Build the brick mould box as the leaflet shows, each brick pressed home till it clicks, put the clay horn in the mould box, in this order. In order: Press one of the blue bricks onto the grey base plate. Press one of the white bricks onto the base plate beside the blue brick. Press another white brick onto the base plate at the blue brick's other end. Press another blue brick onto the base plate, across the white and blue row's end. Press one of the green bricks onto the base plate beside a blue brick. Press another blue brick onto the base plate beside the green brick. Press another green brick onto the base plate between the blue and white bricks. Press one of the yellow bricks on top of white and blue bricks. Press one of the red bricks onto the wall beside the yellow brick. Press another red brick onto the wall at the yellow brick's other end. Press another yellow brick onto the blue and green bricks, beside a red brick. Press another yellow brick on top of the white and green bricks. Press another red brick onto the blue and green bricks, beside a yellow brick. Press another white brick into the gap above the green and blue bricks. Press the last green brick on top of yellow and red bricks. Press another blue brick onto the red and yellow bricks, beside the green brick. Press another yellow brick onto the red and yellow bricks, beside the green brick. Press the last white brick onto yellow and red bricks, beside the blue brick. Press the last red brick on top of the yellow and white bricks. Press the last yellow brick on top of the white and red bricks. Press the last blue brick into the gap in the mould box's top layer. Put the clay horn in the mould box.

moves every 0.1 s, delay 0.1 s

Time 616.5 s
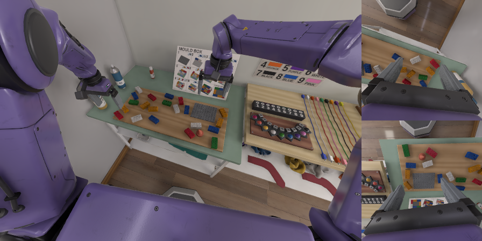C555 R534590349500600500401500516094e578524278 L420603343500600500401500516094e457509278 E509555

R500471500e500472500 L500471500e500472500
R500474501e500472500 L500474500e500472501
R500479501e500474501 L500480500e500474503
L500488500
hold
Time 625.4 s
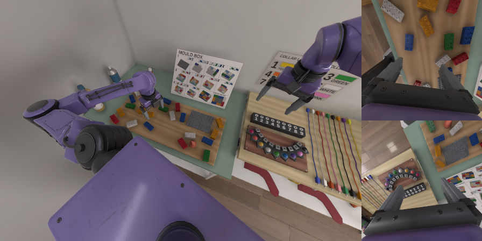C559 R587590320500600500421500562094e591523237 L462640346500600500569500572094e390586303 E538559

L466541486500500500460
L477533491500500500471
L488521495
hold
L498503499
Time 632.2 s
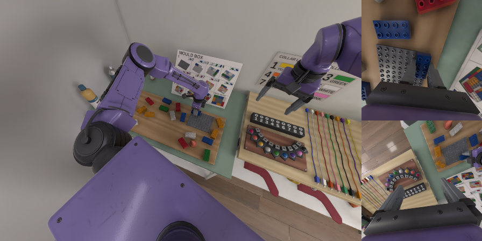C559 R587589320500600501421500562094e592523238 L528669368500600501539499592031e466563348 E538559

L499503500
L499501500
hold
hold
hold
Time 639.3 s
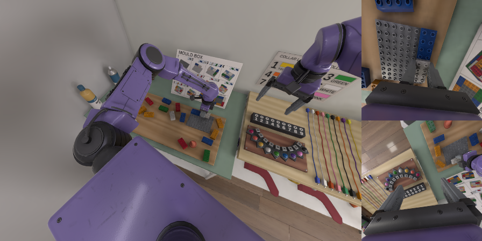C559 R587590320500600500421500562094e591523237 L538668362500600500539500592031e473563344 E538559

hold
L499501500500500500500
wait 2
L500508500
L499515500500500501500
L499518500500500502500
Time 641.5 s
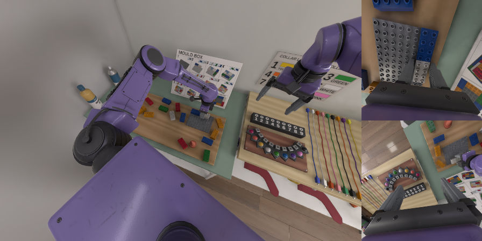C559 R587590320500600500421500562094e591523237 L538670362500600500539500592041e474564344 E538559

L500496500500501499500
L500489500500503500500
L497483500500507500500
L491480499500513500500
L479482499499518500511
L466485499499522500500e460492505
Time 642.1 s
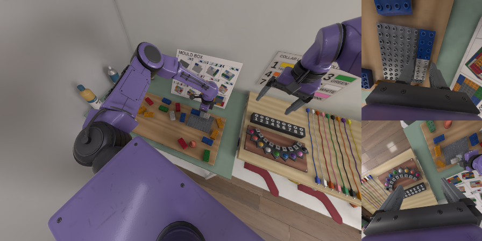C559 R587590320500600500421500562094e591523237 L537665362500600500544500590041e471561345 E538559

L454489499500524500500
L447493499500524500500
L445495498500524500500
L445497497500524500500
L447498497500524500500
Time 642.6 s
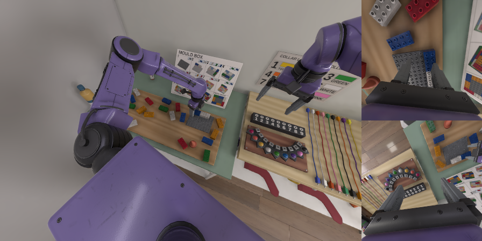C559 R587590320500600500421500562094e591523237 L521661361500600500570499572052e454558346 E538559

L447498498500524501500e446506491
L446499499500524501500
L443500498499524501500
L447502498499524500500
L455506497499523500500
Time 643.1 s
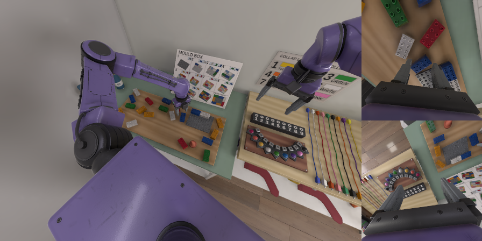C559 R587590320500600500421500562094e591523237 L500660361500600501589499545052e431560342 E538559

L469508498500521501500
L482509499500516501500
L491507500500511501500
hold
hold
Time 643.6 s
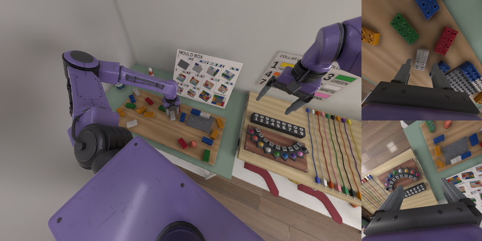C559 R587590320500600500421500562094e591523237 L487663360500600500598500520052e419564337 E538559

hold
L500500500
hold
L501501500
L500508500500499500500
L499515501500498500500
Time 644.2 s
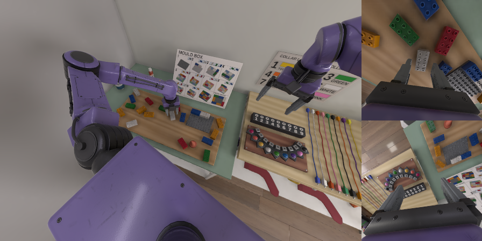C559 R587590320500600500421500562094e591523237 L487663360500600500598500518052e419564337 E538559

L499520501
L499519500
L500514500
L500509500
L500505500
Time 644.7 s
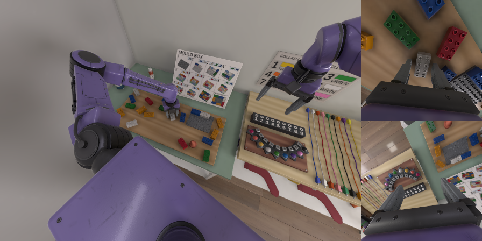C559 R587590320500600500421500562094e591523236 L486670361500600500598500520052e423565339 E538559

hold
hold
L500500500501500500460
L500500500501500500460
L500500499500500500465
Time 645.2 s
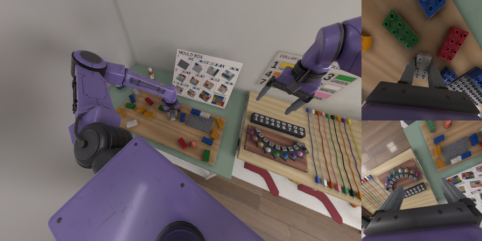C559 R587590320500600500421500562094e591523237 L486671361500600500598500520031e423565340 E538559

hold
L500499500
L500496500
L500492500
L501486499500503500500e492500496
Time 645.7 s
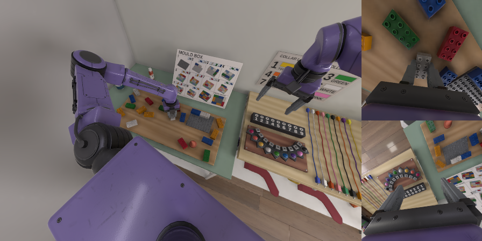C559 R587590320500600500421500562094e591523237 L486670361500600500598500520031e423565339 E538559

L504482499500508500500
L513479498500514500500
L524478497500519500500
L539481496500522500500
L551485494500523500500
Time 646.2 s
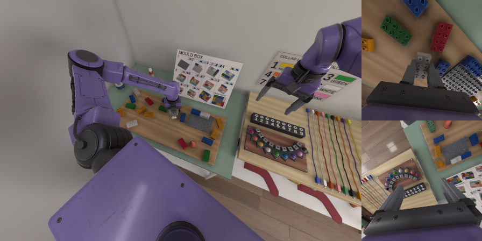C559 R587590320500600500421500562094e591523237 L491663360500600500600500505031e422564339 E538559

L560490492500523500500
L562494492500522499500e555494515
L554499492500522499500e548499511
L543504494500521499500e539506508
L528507495500517499500
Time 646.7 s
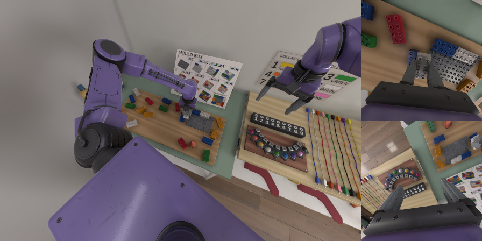C559 R587590320500600500421500562094e591523237 L512660357499600500597500475031e441559345 E538559

L515507498500513499500
L506505499
L502502500500504500500
hold
hold
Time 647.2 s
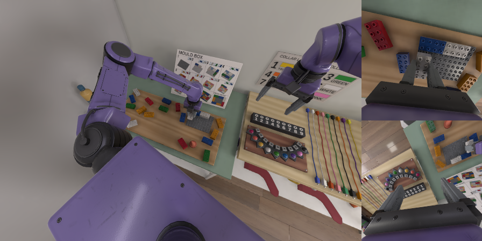C559 R587590320500600500421500562094e591523237 L518662356500600500592500461031e448562346 E538559

hold
L500504501
L499507501
L499511501
L500513501
L501513501
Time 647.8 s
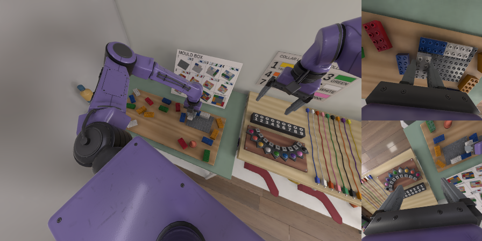C559 R587590320500600500421500562094e591523237 L518664357500600500592500461031e449562346 E538559

L501511501
L500509501
L500507501
hold
L500503500
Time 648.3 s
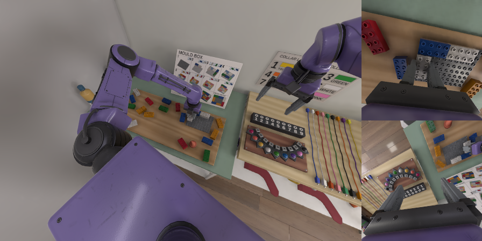C559 R587590320500600500421500562094e591523237 L518668357500600500592500461031e451564347 E538559

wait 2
L500501500
L500500499
L501501499
L501503499
L501503499500501500500
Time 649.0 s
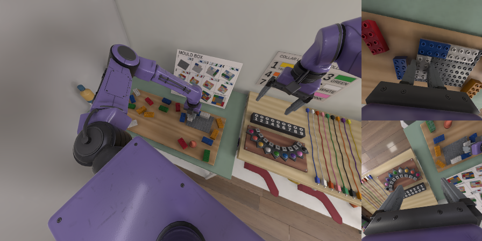C559 R587590320500600500421500562094e591523237 L518668357500600500592500461031e451564347 E538559

hold
L500502500
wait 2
L500509500
L500516500
L500519500
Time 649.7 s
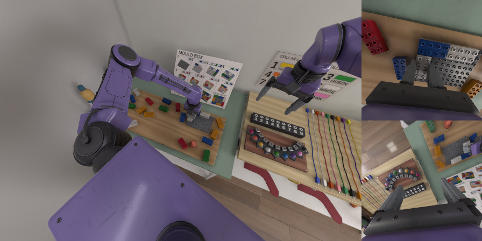C559 R587590320500600500421500562094e591523237 L518669358500600500592500460031e451565347 E538559

L500521500
hold
L500518500
L500511500e497506500
L500503500
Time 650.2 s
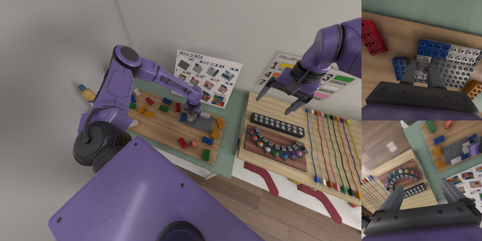C559 R587590320500600501421500562094e592523238 L519670359500600501592501460031e453565349 E538559

L500501500
hold
hold
hold
hold
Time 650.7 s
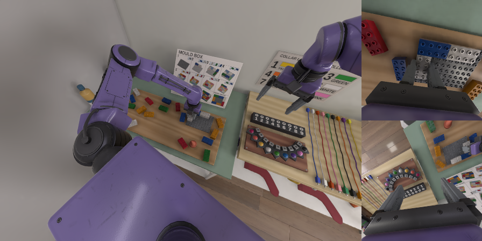C559 R587589320500600500421500562094e591523237 L518669357500600501592501460031e451565347 E538559

hold
L500501499499500500510
hold
hold
hold
L500495500
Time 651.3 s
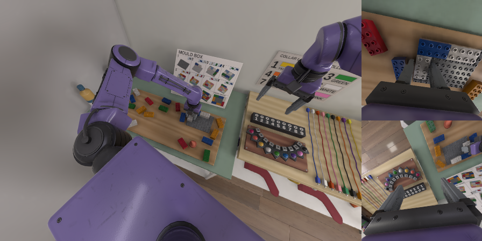C559 R587589320500600500421500562094e591523236 L518669357500600500592500460041e451565347 E538559

L500487500
L495478498500498500500
L484472495500494500500
L471476491500491500500
L461486487500489500500e454493491
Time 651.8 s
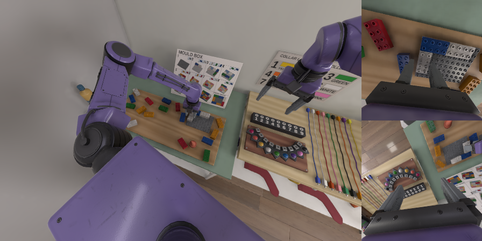C559 R587589320500600500421500562094e591523236 L516663356500600500593500463041e448562346 E538559

L461498487500489500500
L470507490500491500500
L482510494500493500500
hold
L497504498
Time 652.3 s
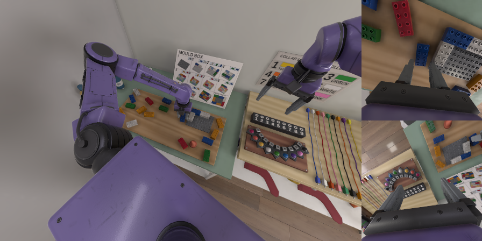C559 R587589320500600500421500562094e591523237 L504662353500600500597500475041e435561343 E538559

hold
hold
hold
L500508501500498500500
L500516501500496500500
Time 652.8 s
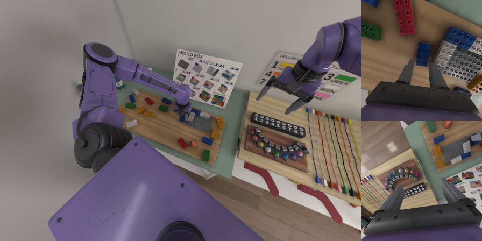C559 R587589320500600500421500562094e591523237 L503663352500600500597500476041e434561343 E538559

L499521501
L500519500
L500514500
L500509500
hold
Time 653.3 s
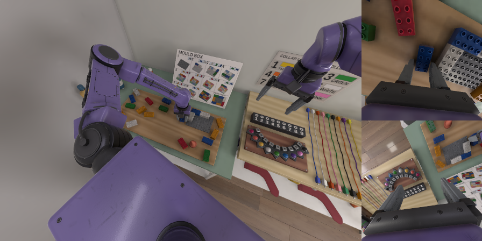C559 R587589320500600500421500562094e591523237 L503670353500600500598500480041e437563344 E538559

hold
L500501500
L500501500500500500460
hold
hold
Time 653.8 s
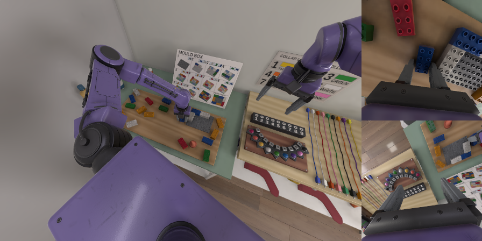C559 R587589320500600500421500562094e591523237 L503671353500600500598500480031e437564345 E538559

hold
L500499500
L500495500
L500489499
L500476499500501500500e489493496
L504466499e490490496
L521462498500504500500e504485499
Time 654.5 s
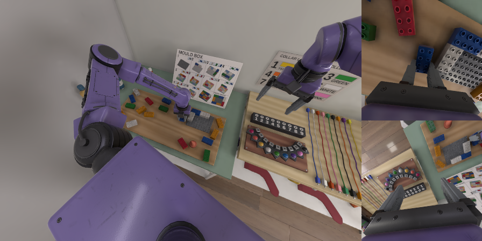C559 R587590320500600500421500562094e591523236 L503668352500600500598500480031e436562344 E538559

L539467496500506501500e529486505
L557479494500508501500
L567490493500508501500
L572499492500507500500
L573503492500507499500
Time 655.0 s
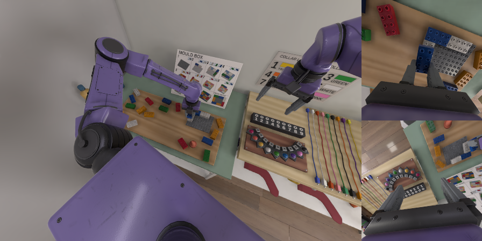C559 R587590320500600500421500562094e591523237 L517657351499600500596501472031e447558346 E538559

L571506492500506498500e565512497
L566509492500506498500e559517494
L552513494500506499500e546518493
L537514496500505499500e534518494
L520512498500504499500
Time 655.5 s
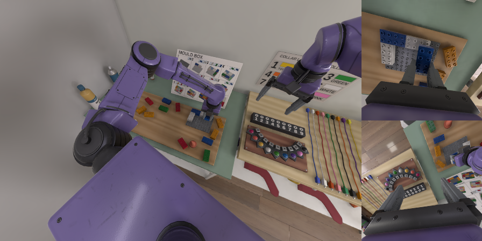C559 R587590320500600500421500562094e591523237 L544659348499600500593500464031e472562345 E538559

L509507499
hold
hold
hold
hold
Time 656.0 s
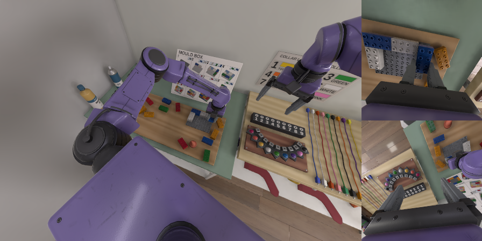C559 R587590320500600500421500562094e591523237 L549662347500600500592500461031e477565344 E538559

L500506501500499500500
L500512501
L499516501
L498515500
L498512500
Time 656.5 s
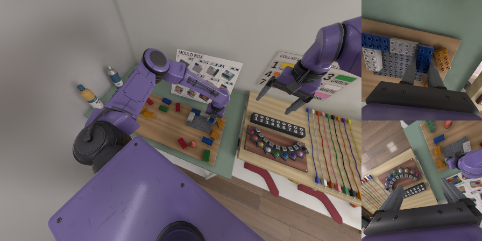C559 R587590320500600500421500562094e591523237 L549665348500600500592500461031e477566343 E538559

L499509500
hold
L500503500
hold
hold
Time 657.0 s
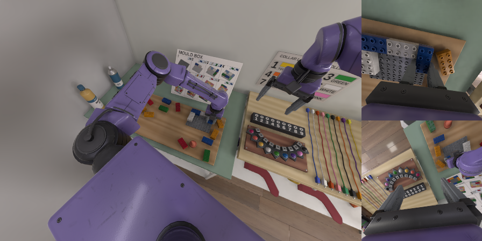C559 R587590320500600500421500562094e591523237 L549668348500600500592500462031e478568344 E538559

L500509500499500501500
L500515500
L499519500498500501500
L499521500497500501500
hold
L499517500
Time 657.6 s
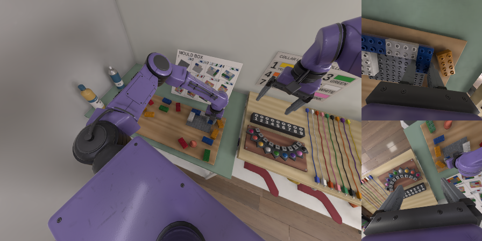C559 R587589320500600500421500562094e592523238 L550670349500600500592500462031e480569344 E538559

L499510500499500501500
L499502500501500500500
L499500500
hold
hold
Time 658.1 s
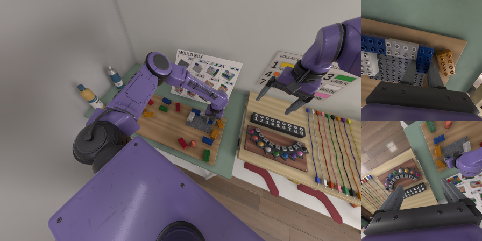C559 R587590320500600500421500562094e591523237 L549669348500600499592500462031e479568343 E538559

hold
hold
hold
L500501500500500500510
hold
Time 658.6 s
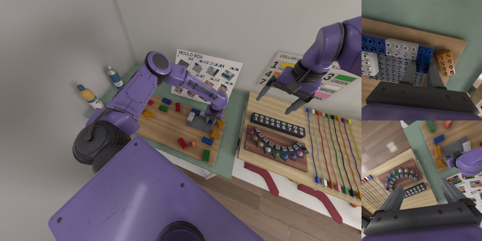C559 R587590320500600500421500562094e591523237 L549669348500600500592500462031e478568343 E538559

L500500500
hold
L500494500
L500484500e496492501
L498476490500499500500e492487502
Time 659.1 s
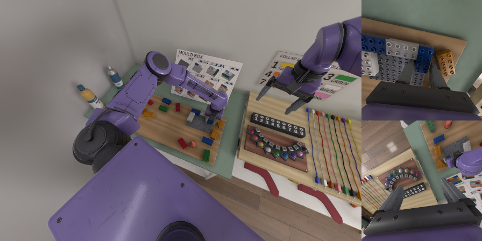C559 R587590320500600500421500562094e591523237 L549669348500600500592500462041e478568343 E538559

L494475472500498500500
L490480453500497500511
L487487440500497500500
L485493434500497501500e504481496
L485496431500497501500e509483494
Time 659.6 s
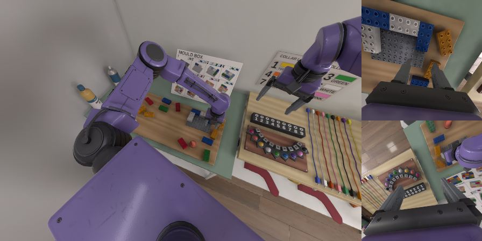C559 R587590320500600500421500562094e591523237 L546661334501600500593499464052e476561343 E538559

L484498431500497501500e513486493
L484498431500497500500e517486491
L485499432500497500500e520488490
L485501434499497500500
L487505443499497500500
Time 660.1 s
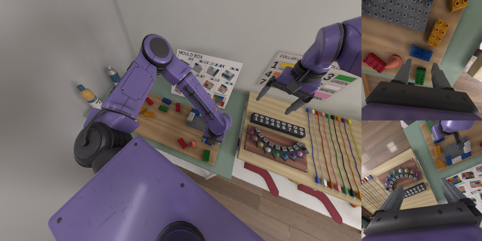C559 R587590320500600500421500562094e591523237 L540660307500600501595500468052e481554340 E538559

L490509457499497500500
L494510473
L497508486
hold
hold
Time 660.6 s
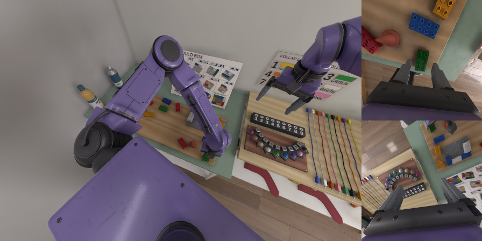C559 R587590320500600500421500562094e591523237 L537663293500600500596500471052e489554337 E538559

hold
hold
L500508501500499500500
L499515502
L499520501
L499519501500499500500e504515501
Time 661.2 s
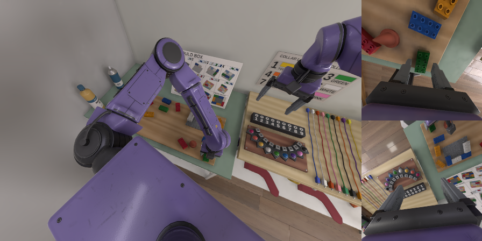C559 R587590320500600500421500562094e591523237 L536666293500600500596500472052e490555336 E538559

L500514500
L500510500
hold
hold
hold
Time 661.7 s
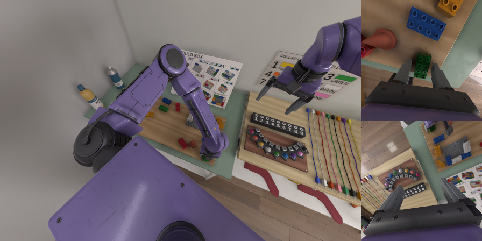C559 R587590320500600500421500562094e591523237 L536670293500600500596500473052e491559336 E538559

L500500500500500500460
L500500500500500500460
L500500500500500500460
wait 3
L500500500500500500460
L500500500500500500490
L500499500500500500490
L500496500500500500490
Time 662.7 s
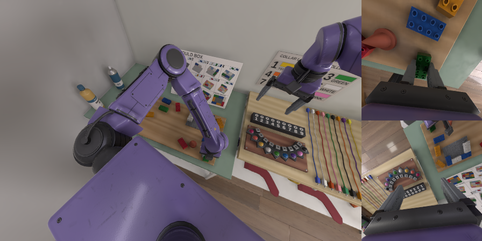C559 R587590320500600500421500562094e591523237 L536671293500600500596500473031e491559336 E538559

L500491501
L500483504500501500500
L501475511500502500500
L504473526500504500500e479485507
L507476542500504500500e473490510
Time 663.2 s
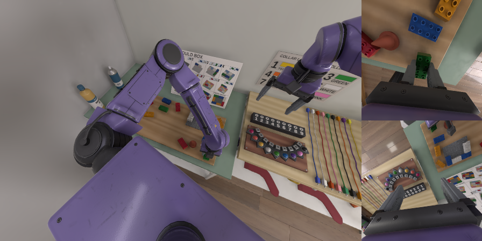C559 R587590320500600500421500562094e591523237 L537665295500600500596500472031e489556337 E538559

L509484555500504500500e469498513
L510490563500504500500e470505513
L511494565500504500500
L510496565500504500500
L510498562501504500500
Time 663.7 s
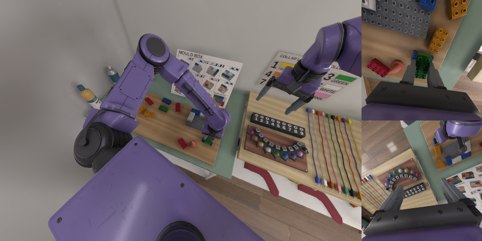C559 R587590320500600500421500562094e591523236 L541660317500600499594500466031e478555341 E538559

L509502557501503500500
L507506544501503500500e495514504
L505509531500503500500
L503508517
hold
